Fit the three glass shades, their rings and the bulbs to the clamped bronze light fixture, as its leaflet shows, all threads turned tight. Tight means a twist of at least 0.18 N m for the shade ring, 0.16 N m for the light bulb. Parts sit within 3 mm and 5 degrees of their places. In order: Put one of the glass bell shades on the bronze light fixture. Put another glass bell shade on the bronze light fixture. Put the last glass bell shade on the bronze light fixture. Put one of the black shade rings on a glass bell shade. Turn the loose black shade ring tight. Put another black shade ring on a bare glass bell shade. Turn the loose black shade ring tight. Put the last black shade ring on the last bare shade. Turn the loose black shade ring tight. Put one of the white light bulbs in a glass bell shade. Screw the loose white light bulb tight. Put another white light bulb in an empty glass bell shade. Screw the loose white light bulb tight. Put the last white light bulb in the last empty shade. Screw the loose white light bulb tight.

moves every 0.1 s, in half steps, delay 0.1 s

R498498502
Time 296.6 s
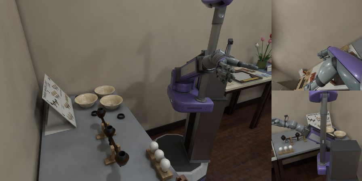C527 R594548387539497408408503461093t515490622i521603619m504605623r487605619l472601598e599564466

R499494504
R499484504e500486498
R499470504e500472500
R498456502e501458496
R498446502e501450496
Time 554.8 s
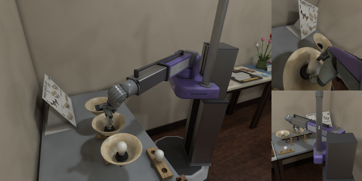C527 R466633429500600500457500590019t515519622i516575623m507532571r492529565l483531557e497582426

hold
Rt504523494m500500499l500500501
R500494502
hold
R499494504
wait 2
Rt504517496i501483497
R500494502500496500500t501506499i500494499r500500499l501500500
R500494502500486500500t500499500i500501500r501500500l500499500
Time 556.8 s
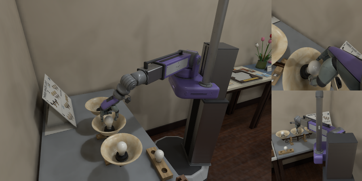C527 R465633429500600502404501473030t515513622i515581623m506535583r491530572l482531565e509582456

R500498502496388499500m500501503r500501503l500501504
R499498504496388499500r500501502
R500498502496386499500r500500501l500501502
R502496502496386499500
R502496502498390498500
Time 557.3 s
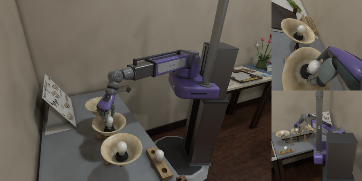C527 R465633429499600501468501405031t515513622i515581623m506536587r491531578l482532570e494582471

R502496502498396498500
R500498502498410498500
R502498502498444498500
hold
hold
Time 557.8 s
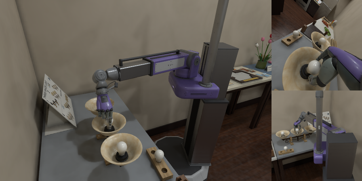C527 R465632429499600500537500407031t515513622i515581623m506536587r491531578l482532570e474582468

hold
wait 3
R502500500
hold
hold
hold
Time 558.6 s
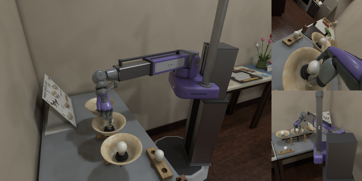C527 R466633429500600500537500407031t515513622i515581623m506536587r491531578l482532570e473582467

R502498502500502500500t500503500i499495500
R502498502500504500500t500507500i499492500
R502498502500506500500t500510500i500489500
R502496502500506500500t500510500i500495500
R502496502500514500500t501501499i501495500m500500499r500500499
R502498502500528500500t502509497i502486498m500499496r500499496l501499497
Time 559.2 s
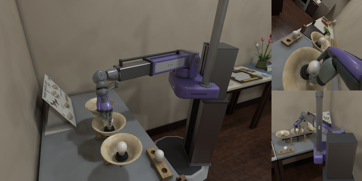C527 R466633429500600500534500406024t514517623i515576623m506536587r491531578l482532570e474582468

R502498500500554500500t503517495i503478496m500498496l502499496
R500498502500578500500t502519495i502478496m500498496r500499496
R501498504500596502500t503522495i502477496m500498496r500499496l502500496
R501496504500608502500m500498496r500499496l501499496
R501496504500612502500m500499496r500499496
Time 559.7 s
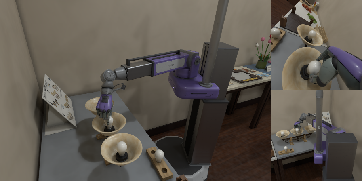C527 R465633429501600501483501401021t515518622i516574623m506534582r492530574l483531566e487582471

R502498502500612502500t502520495m500499496r500499496l501499496
R502498502500610502500m500499496r500499496l501500496
R502498502502612502500m500499496r500499496
R501498504502614502500m500499496r500499496l500500498
R501498504502614502500m500499496r500500496l500500498
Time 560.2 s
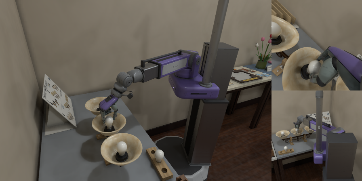C527 R465633429502600500410501457020t515519622i516575623m506532576r492529569l484530559e506582462

R501498504502610502500
R502498502504612501500m500500497r500500497l500501499
R502498502504612501500
R502496502502610500500
R504496503502602500500t502520495m500501499r500501498
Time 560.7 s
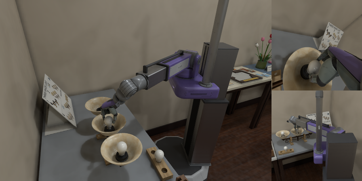C527 R465633429500600499413501550020t516518622i516575623m507532571r492528565l483531557e507582439

R504496503502590498500
R504496503502556498500
R502496502502522498500
hold
hold
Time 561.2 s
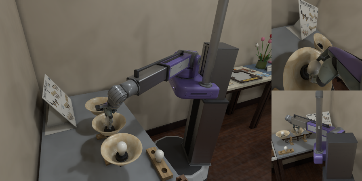C527 R465633429499600500457500590020t516518622i516574623m507532570r492529564l483531556e497583426

R502496502500498500500t501511498i501488499
R502496502500494500500t500499500i500501500r500499500
R502496502500486500500r500499500
R502498502500474500500r500500499
R502498500500448500500t499500500i500501500r500501500
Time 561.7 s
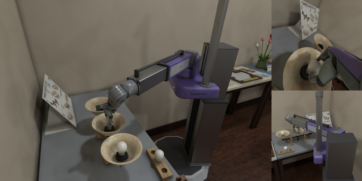C527 R465633429500600500453500588023t517516622i516576623m507533570r492528564l483531557e498582426

R502498502500420500500t499499500
R502498502498400500500t499495500i500505500m500500501
R502498502498392500500i500506500m500501508r500500505l499501504
R502498502498388502500t500497500i500504500m500502509r499499506l500500506
R502498502498388502500t500501500m500502509r499501509l500500510
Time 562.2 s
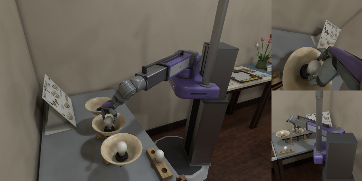C527 R465633429501600501408501539029t516512622i516581623m507533572r493529566l483531557e508582441

R502496502498386502500r499502508l500501507
R500496502498388502500m500501503r500501503
R500496502496388499500m500501503r500501503l500501502
R500498502496388499500t499500500m500501503r500501502l500500502
R500496502496388499500m500501503l500500502
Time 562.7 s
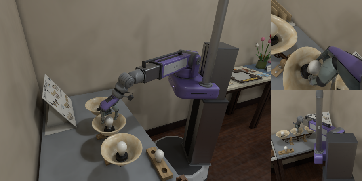C527 R466633429501600502416501446030t516513622i516583623m507535581r492530575l482532567e505582464

R500496502496388499500m500501503l500500503
R500496502496388499500
R500498502496390499500m500501503
R500498502498396498500
R500496502498410498500l500500501
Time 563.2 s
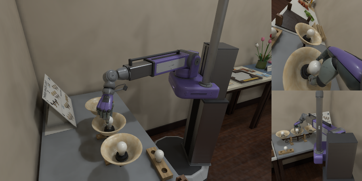C527 R466633429499600501495501400031t515513622i516582623m507536585r492531578l482532570e485582471

R500496502498444498500
hold
R502498502500496498500
hold
hold
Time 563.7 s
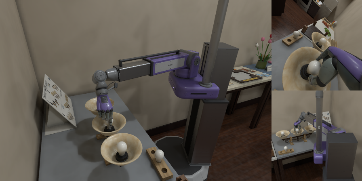C527 R466633429500600500537500407031t515513622i516582623m507537587r492531578l482532570e473582467

R502498502500502500500t500503500i499499500
R502498502500504500500t500506500i499496500
R502498502500506500500t500510500i499492500
R502498502500508500500t500509500i500492500
R502498502500514500500t500496500i500492500
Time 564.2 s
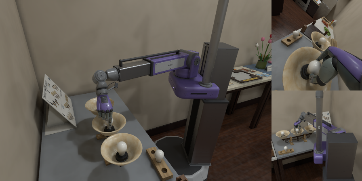C527 R466633429500600500534500406024t515518622i515578623m507537587r492531578l482532570e474582468

R502498500500526500500t501500499i501501500
R500498500500552500500t502509498i501493500m500498497r500499496l501500498
R500498502500580500500t502518495i502485498m500498496l501499496
R502498502500598502500t502519496i502482498m500498496r500499496l502499496
R504496503500606502500t502526494i502474495m500498496r500499496l502500496
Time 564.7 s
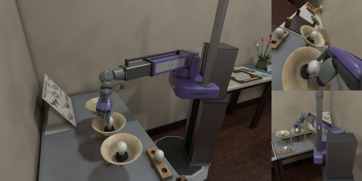C527 R465634429501600501492501400022t515518622i515576623m507535584r492531575l482531567e482583471

R502496502500610502500i502475495m500498496r500499496l502500496
R502496502500610502500t503525494m500498496r500499496l501499496
R502496502500612502500m500499496r500499496l500499496
R502496502501612504500m500499496r500499496l500499496
R502496502501612504500m500499496r500499496
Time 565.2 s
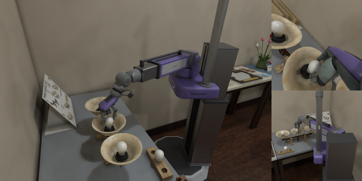C527 R465634429502600500414501449019t514519622i514575623m507533578r492529570l483530561e504583466

R502496502502612502500m500499496r500499496l501500498
R500496502502612502500m500499496r500500496
R500496502502614502500
R502496502502612500500m500500497r500500497l500501499
R502496502502612500500
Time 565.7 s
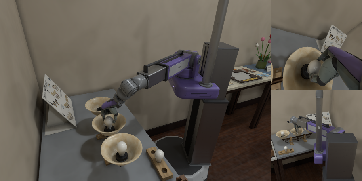C527 R465634429500600499409501541019t515519622i514575623m507531573r492529566l484530557e509583444

R502496502504602501500
R502496502504588499500m500501498r500501497
R502496502502554498500
R502496502502522498500
hold
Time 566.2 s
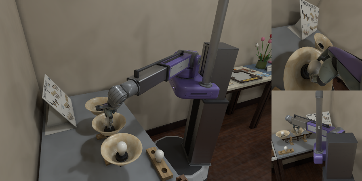C527 R465634429500600499456501590019t515519622i514575623m507532570r492529564l483531556e497583426

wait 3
R501494504
hold
hold
Rt501519495i503482497r499500499
R501494504500496502500t500507499i501494500r500500499
R502494502500486502500t500499500i500501500r501500500l501500500
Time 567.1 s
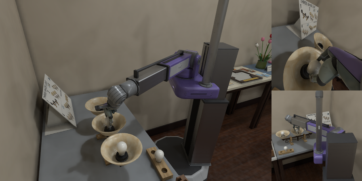C527 R465634429501600500457500590020t515519622i515575623m507532569r492529564l483531556e497583426

R502494502500472500500r501500500l501500500
R500496502500446500500i500501500r499500500l500500501
R500498502500420500500t499500500i500501500r499500500l499500500
R502498502500402500500t500498500i500503500
R502498502500392502500t499495499i500506499m500500504r500500503l500500504
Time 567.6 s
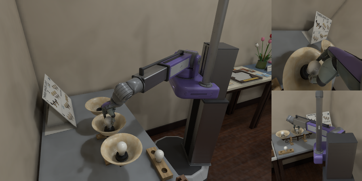C527 R465633429501600500423501563024t515516623i515577623m507532569r492529564l483531556e503582433

R502498500498388502500i500505500m500502509r499501506l500500505
R502498500498388502500t500498499l500501507
R502498500498388502500t500501500m499502509l500501509
R502498502498388502500i500499500m499502508r500500506l500501506
R502498502496388499500m499502505r500500506l500501504
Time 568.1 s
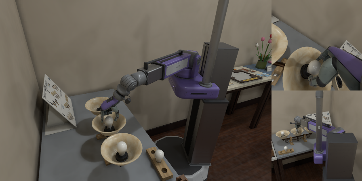C527 R465633429500600501404501474031t515512622i515583623m507534580r492530571l482531564e509582455

R500498502496386499500m500501503l500501502
R500496502496386499500m500501503r500501503l500501502
R500496502496388499500l500500504
R500496502496388499500
R500498502496388497500r500501501
